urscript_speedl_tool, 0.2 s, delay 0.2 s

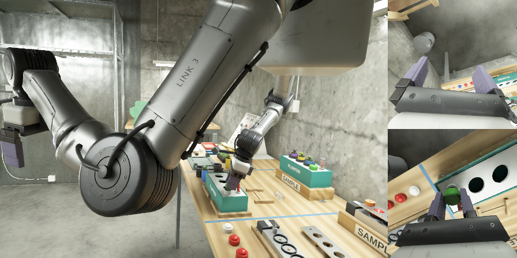R 153 349 838, -29 95 11, 11 -8 99, 33. L -324 151 496, -5 99 9, 32 -7 95, 94. Base. Camera 1345, 1 18 98, 100 -4 0

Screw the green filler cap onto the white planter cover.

speedl(in_tool([0.002, 0.001, 0.013, 0.00, -0.03, 0.00]), a=5) # right
rq_move(255) # right
speedl(in_tool([0.000, 0.000, 0.000, 0.00, 0.00, 0.00]), a=5) # left
rq_move(0) # left
set_base([0.000, 0.000, 0.00])
